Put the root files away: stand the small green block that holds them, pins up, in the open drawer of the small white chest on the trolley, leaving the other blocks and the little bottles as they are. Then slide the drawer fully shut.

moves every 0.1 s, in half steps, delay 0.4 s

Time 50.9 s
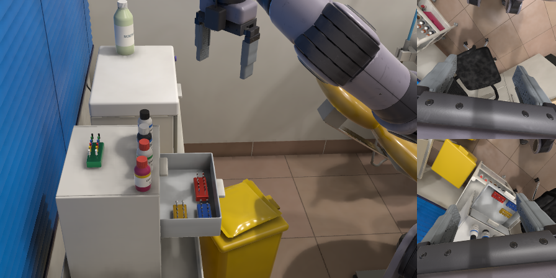C537 R511607451500600500578500437094e542565388 L598590343499600500578501437094e659550307

hold
R487502492500504502500
R464504479499510504500
R438504465497520507500
R421506457495528509500
R414508452493534509500
R416508454494536511500
R421506457494536513500
R423506457494536513500
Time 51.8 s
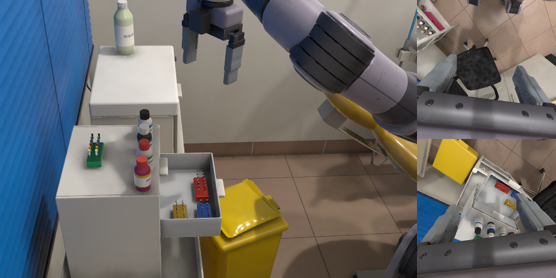C537 R502608446496600499571502429094e541567387 L598590343499600500578501437094e660550307

R423506459494536513500
R421508459494534513500
R421514459494534513500
R418520456494536513500
R419532458494534511500
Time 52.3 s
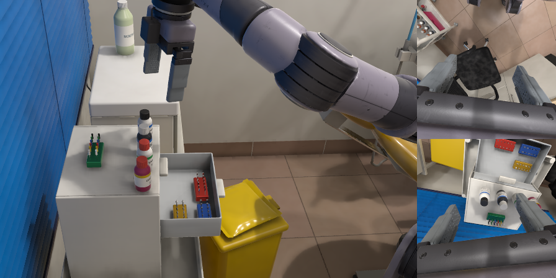C537 R481610434486599497544503410094e537573386 L598590343499600500578501437094e660550307

R423544461494528511500
R439550469495520509500
R460546478
R480532489
R491514497
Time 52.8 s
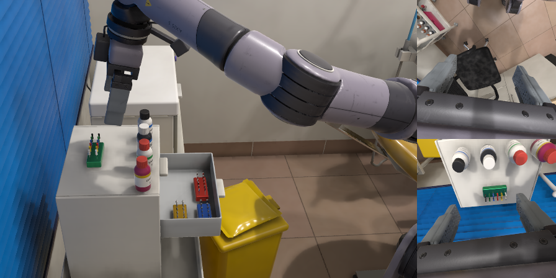C537 R460616422476597497515501401094e533580386 L598590343499600500578501437094e660550307

hold
hold
R502502500
R504520497
R505540495
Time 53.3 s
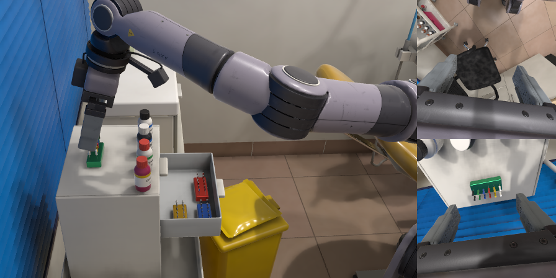C537 R452624418473596497509500400094e530586387 L598590343499600500578501437094e660550307

R504550497
R502546498500500500460
R502536500500500500460
R502526500500500500460
R500514500500500500460
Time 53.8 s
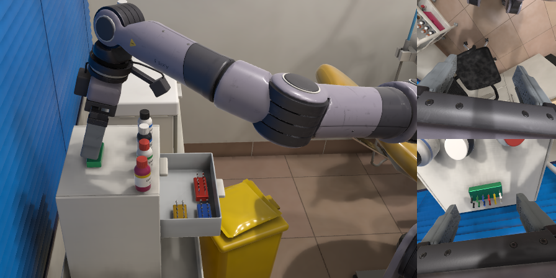C537 R453629418472596497509500400094e530588385 L598590343499600500578501437094e659550307

R500508500500500500490
R500508500502500498490
R500508500502500498490
hold
hold
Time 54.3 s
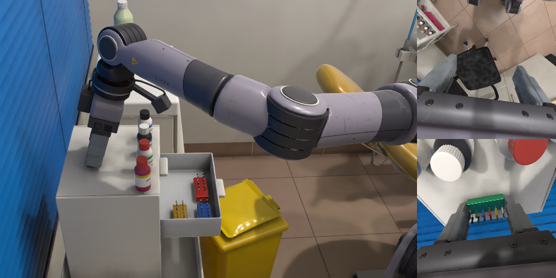C537 R454636417472596497509500400060e530592383 L599590343499600500578501437094e659550307

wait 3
R504488501
R509464503
R517430506500500500500
R527412508
R546418513
R563436517
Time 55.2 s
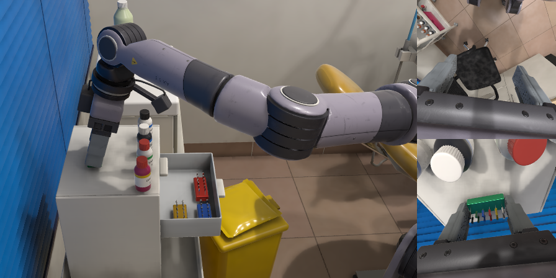C537 R454635417473596498509500400059e531592383 L598590343499600500578501437094e660550307

R582462520e538466468
R597482524
R603496527
R603504527
R588524523
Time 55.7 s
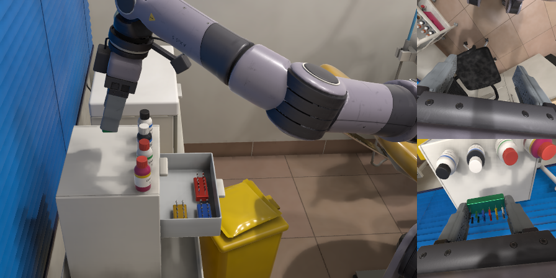C537 R463617420472596498509500400059e535582381 L598590343499600500578501437094e659550307

R567546516
R538572510
R515592506
R500604502
R496602501
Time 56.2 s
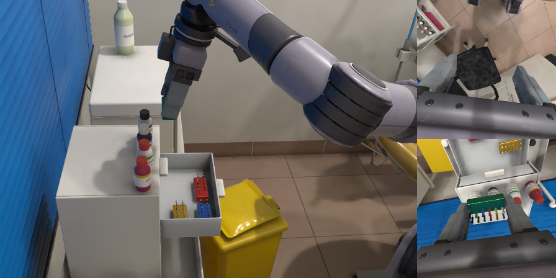C537 R488616427472596497509500400059e545578372 L598590343499600500578501437094e659550307

R496584501
R498558500
R498528500
hold
R500500500
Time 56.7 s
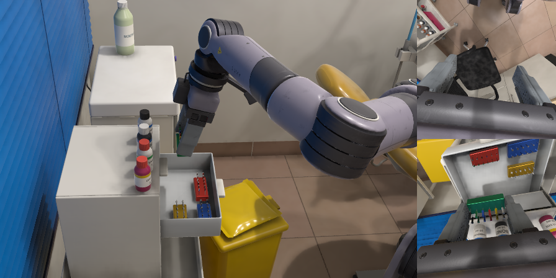C537 R492639428473596498509500400059e544588368 L598590343499600500578501437094e660550307

hold
R500504500
R498520500
R498538500
R496550501
R496554501
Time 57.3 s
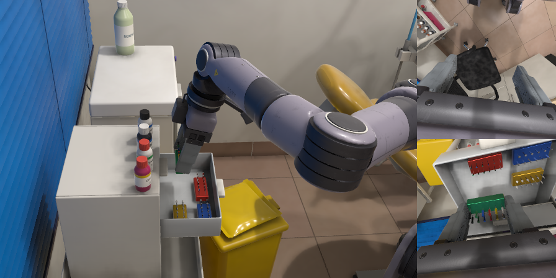C537 R492647429472596498509500400059e543592368 L598590343499600500578501437094e660550307

R498546502
R500532500
R500522500
R500518500500500500514
R498512500
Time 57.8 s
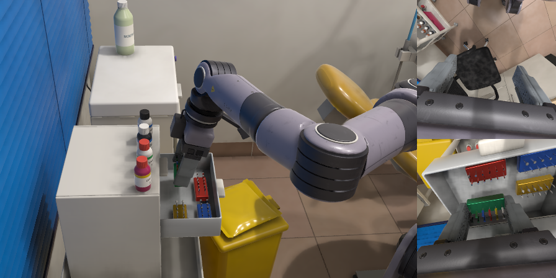C537 R491657429473596498509500400059e541597368 L598590343499600500578501437094e660550307

hold
hold
hold
hold
R504480499
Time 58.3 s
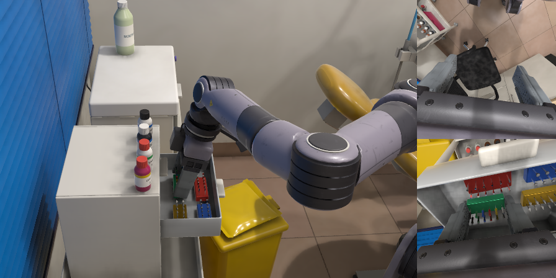C537 R491663429472596498509500400059e541600368 L598590343499600500578501437094e660550307

R506458499
R512442498
R522440499500500500460
R542456494500500498460
R559474489500500498460
R578490482500500498460
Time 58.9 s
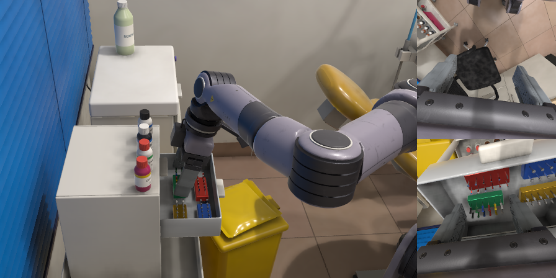C537 R492659429472596498509500400073e541598367 L598590343499600500578501437094e659550307

R590498480499500496474
R586506481
R571514485501500496500
R549532491
R527548494e509520491
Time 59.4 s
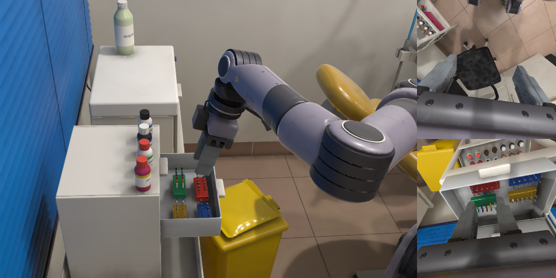C537 R504649427473596498509500400033e549592363 L598590343499600500578501437094e659550307

R510552497500500498500
R502544500
R500524500
R500508500
hold
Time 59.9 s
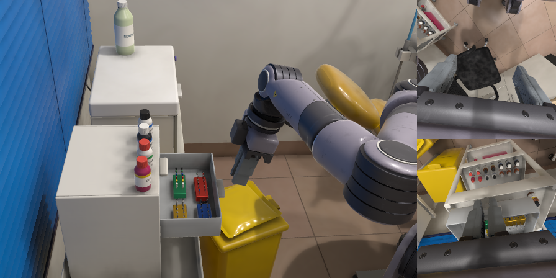C537 R520655423475597498509500400012e557595357 L598590343499600500578501437094e659550307

hold
R484500498
R467500497500500502500
R453500497499500504500
R445500496499500504500
